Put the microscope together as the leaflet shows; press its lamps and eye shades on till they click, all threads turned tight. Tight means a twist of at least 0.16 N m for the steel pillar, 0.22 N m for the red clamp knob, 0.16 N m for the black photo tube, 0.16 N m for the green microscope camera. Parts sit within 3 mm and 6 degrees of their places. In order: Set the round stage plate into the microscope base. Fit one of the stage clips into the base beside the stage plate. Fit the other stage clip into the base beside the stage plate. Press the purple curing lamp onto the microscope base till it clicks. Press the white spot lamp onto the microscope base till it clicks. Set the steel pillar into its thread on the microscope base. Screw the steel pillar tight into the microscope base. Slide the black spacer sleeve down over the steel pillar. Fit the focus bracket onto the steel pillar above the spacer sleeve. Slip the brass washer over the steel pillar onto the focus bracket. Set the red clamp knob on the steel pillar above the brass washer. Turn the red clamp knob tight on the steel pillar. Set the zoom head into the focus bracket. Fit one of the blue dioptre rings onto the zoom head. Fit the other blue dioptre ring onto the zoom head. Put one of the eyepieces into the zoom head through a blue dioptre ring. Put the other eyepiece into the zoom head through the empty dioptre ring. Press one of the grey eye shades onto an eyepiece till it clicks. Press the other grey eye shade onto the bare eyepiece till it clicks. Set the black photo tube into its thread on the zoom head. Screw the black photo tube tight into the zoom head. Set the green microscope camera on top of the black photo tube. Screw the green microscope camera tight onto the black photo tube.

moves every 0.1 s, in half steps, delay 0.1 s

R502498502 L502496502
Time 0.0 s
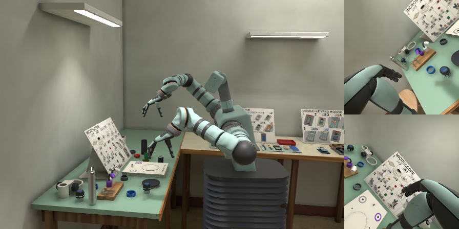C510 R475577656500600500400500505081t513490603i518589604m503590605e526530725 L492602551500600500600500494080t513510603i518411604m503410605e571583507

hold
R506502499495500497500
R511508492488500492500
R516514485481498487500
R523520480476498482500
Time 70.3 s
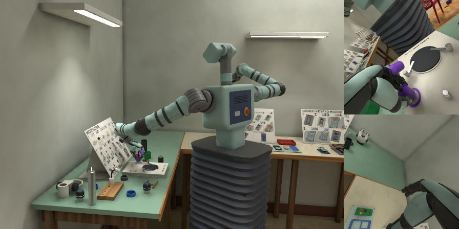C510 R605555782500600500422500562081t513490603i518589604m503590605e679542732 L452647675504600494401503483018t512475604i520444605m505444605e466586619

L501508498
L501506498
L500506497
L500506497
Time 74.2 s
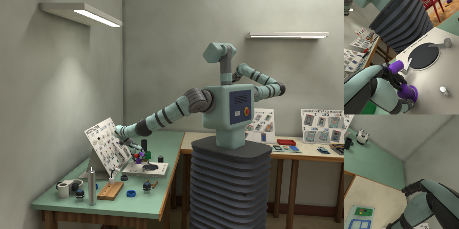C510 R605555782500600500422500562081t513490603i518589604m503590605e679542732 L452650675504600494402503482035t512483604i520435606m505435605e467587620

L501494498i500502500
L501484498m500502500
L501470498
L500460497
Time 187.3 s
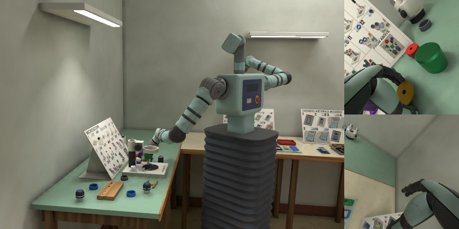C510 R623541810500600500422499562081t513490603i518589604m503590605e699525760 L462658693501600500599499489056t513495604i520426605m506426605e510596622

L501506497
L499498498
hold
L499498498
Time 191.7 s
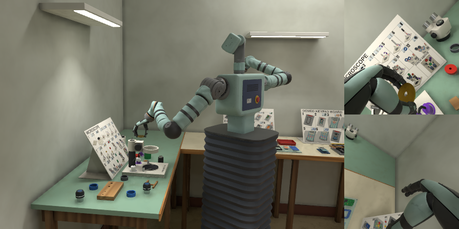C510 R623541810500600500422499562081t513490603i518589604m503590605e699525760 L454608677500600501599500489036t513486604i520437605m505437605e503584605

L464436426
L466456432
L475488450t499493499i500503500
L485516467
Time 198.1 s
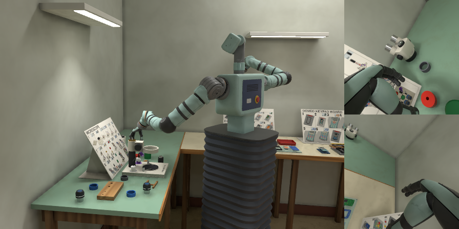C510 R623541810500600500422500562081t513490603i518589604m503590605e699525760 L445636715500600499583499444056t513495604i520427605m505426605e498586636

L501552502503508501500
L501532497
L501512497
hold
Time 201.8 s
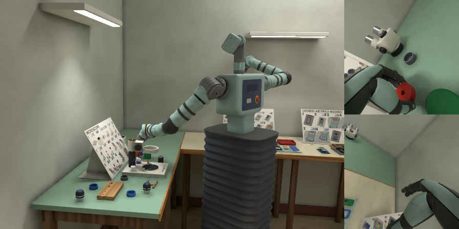C510 R623541810500600500422500562081t513490603i518589604m503590605e699525760 L445651715500600500580500440030t513484604i521440605m505440605e501588639

L499478498t503471490i498515496m500514495
Lt503470490
hold
Lt503469489i497516495m500515494
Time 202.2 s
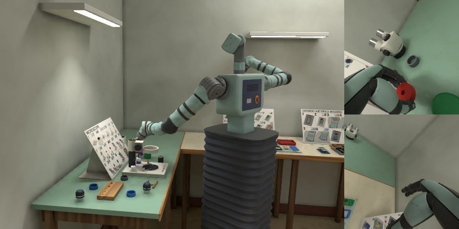C510 R623541810500600500422500562081t513490603i518589604m503590605e699525760 L445648715500600500580500440030t513483604i521440605m505440605e500588639

L501494497
L502474495500506500500t503468488i497517495e488490486
L501452491500512500500m499516494
L500428478500520500500t504467488
L498410464502530499500
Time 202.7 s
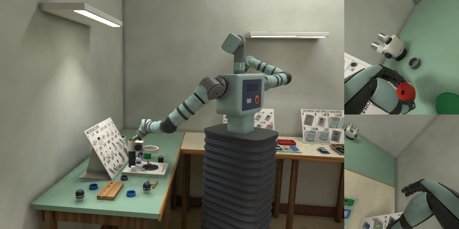C510 R623541810500600500422500562081t513490603i518589604m503590605e699525760 L445641714500600500576500435030t513483604i521440605m505440605e497585632

L500406446502538499500
L499408434499542498500
L499414423499546498500
L498418416501548497500
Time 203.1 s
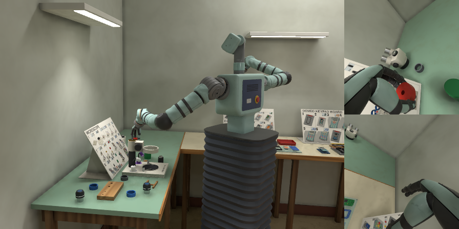C510 R623541810500600500422499562081t513490603i518589604m503590605e699525760 L445621702499600500554500416030t514483604i520440605m504441605e491573614

L500426409499548498500
L499432408499548498500
L499436403499546498500
L501442400499544498500t502467488
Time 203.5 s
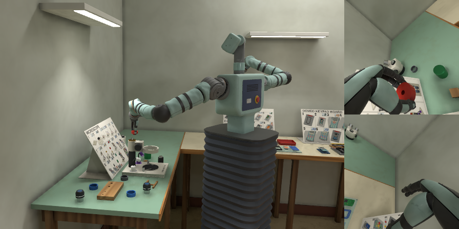C510 R623541810500600500422500562081t513490603i518589604m503590605e699525760 L445604680499600500517500401030t514483604i520440605m504441605e490560598

L499456403501538497500
L499472412501532497500
L499498434499524498500
L500520457499516498500
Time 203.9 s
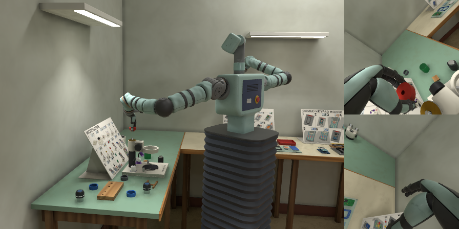C510 R623541810500600501422499562081t513490603i518589604m503590605e699525760 L445599663499600501494501400030t513483604i520440605m504441605e494554589

L500528478
L500524494
L502514499498500501500
hold
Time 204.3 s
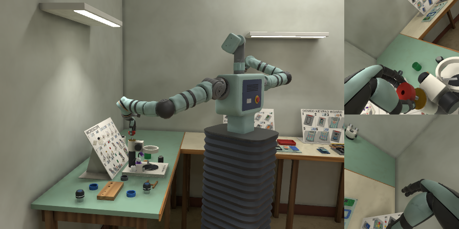C510 R623541810500600501422500562081t513490603i518589604m503590605e699525760 L445605659500600500489500401030t513483604i520440605m504441605e495557589

L502498499t501467488
hold
hold
L501500497
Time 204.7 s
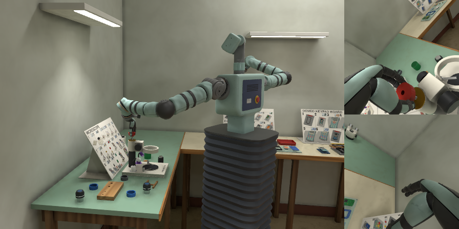C510 R623541810500600501422499562081t513490603i518589604m503590605e699525760 L445605659500600500489500401030t512483604i520440605m504440605e495557589

L501502497
L500504500
L500506500
L502506499
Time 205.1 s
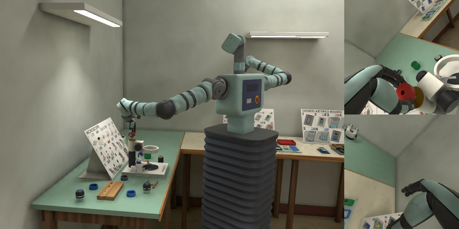C510 R623541810500600501422499562081t513490603i518589604m503590605e699525760 L445606659500600500489500401030t512483604i520440605m504440605e495558590

L502506499
L502506499
L501508497
L499508498
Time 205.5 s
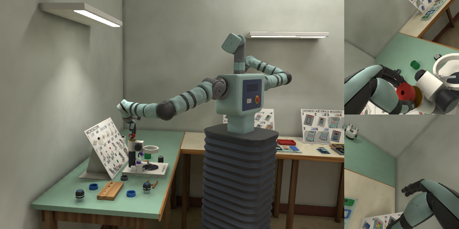C510 R623541810500600501422499562081t513490603i518589604m503590605e699525760 L445608659500600500489500401030t512483604i520440605m504440605e495559590

L499508498
L499508498
L499498498
hold
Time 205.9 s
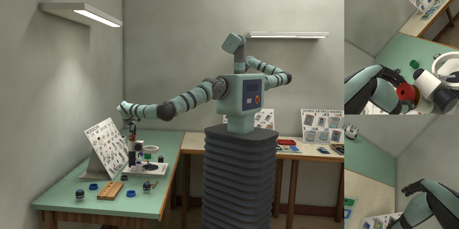C510 R623541810500600501422499562081t513490603i518589604m503590605e699525760 L445609659500600500489500401030t512483604i520440605m504440605e495560590

hold
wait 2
L499498498
L499498498500502500500t503466487i497518494m501517493
L499498498500528500500t504463484i497520493m500519491
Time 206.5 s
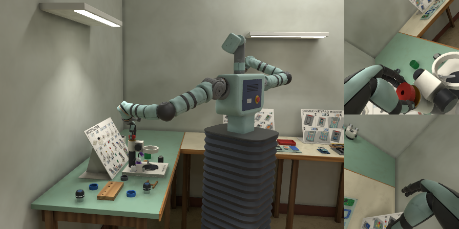C510 R623541810500600501422499562081t513490603i518589604m503590605e699525760 L445610659500600500488500401030t512483604i520440605m505440605e495560590

L499498498500564500500
L499498498500586500500t504462483
L499498498500592500500t503466487i498519494m500517493
L499498498500592500500t501484496i499509498m501508497
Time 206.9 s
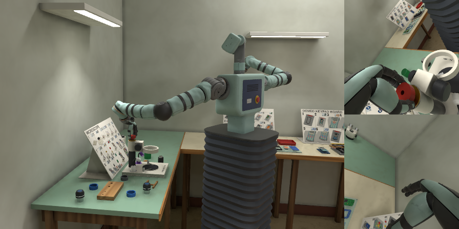C510 R623541810500600501422499562081t513490603i518589604m503590605e699525760 L445610659500600500443500418029t512482604i520440605m504440605e488561603

L499498498498590501500t500501500i501500500m501500500
L499498498498562501500t500501500i500499500m500499500
L500498500500522500500t500502500i500499500m500499500
L500498500500500500500t499502500i499499500m500498500
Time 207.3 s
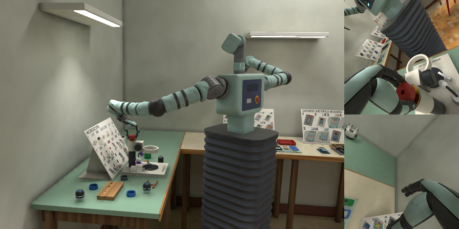C510 R623541810500600500422500562081t513490603i518589604m503590605e699525760 L445610659500600500409500458034t513485604i521438606m504438605e483559615

L501498497500492500500t499503500i499497500m500496500
L501498497498462501500t499508500i499491500m501491500
L500498500498422501500t500505500i500490499m501493500
L501496497500400500500i500495500m501497500
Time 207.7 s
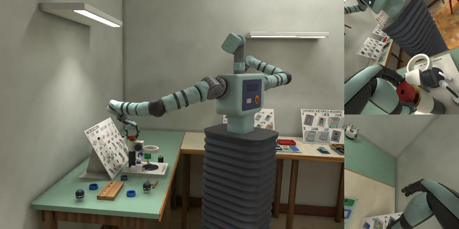C510 R623541810500600500422500562081t513490603i518589604m503590605e699525760 L445610659500600499420499440045t512490604i519432606m504432605e486560607

L501496497503394501500i501500500
L501496497503392501500t500499500i500502500
L501496497503392501500i500502500
L499496498503394501500
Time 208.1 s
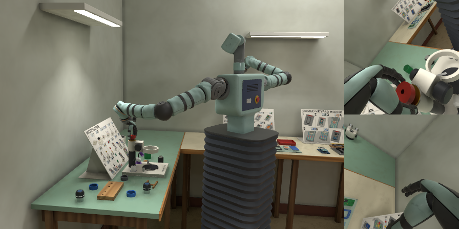C510 R623540810500600501422499562081t513490603i518589604m503590605e699525760 L445610659500600498489498401048t513491604i520430605m505431605e496558589

L500496500501394502500e527464450
L503498501501394502500
L503496503503394501500
L503496501503394501500
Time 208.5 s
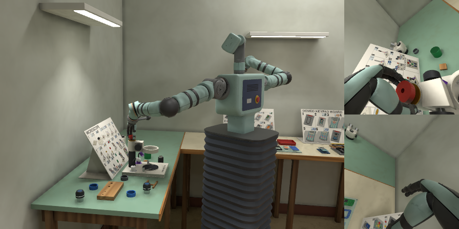C510 R623541810500600501422499562081t513490603i518589604m503590605e699525760 L445610658501600498564498423047t513490604i520431605m505431605e499553582

L500496500502394504500e499554524
L498494501502392504500
L498496501501392502500t500499500i500501500m500501500
L498496501498392501500t500495500i500505500m500505500
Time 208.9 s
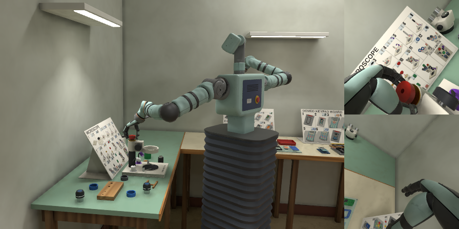C510 R623541810500600501422499562081t513490603i518589604m503590605e699525760 L445610658501600501600499495047t513490604i520431605m505431605e498565590

L500496500496394502500
L501496502497426503500t500495500i500505500m500505500
L501496502497470503500t500496500i500505500m500505500
L501496497t500496500i500505500m500505500
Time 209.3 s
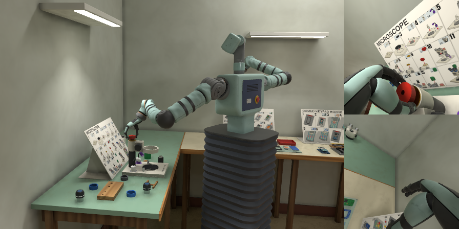C510 R623541810500600500422500562081t513490603i518589604m503590605e699525760 L445610659500600501584500555037t512486604i520436605m505437605e495573603

Lt500501500i500505500m500505500
Lt501491499i500505499m500504499
Lt502475493i499511497m500510496
L502498499499514498500t504462486i498517495m500516493
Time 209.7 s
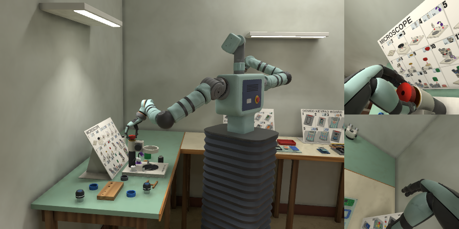C510 R623541810500600501422499562081t513490603i518589604m503590605e699525760 L445610659499600500583500555032t513485604i520440605m505440605e494573603

L502498499499554498500t504461484i497518494m499517492
L503496497502590499500t504461483i497520493m499519492
L503496497502606499500
L501496497502610499500i498521493
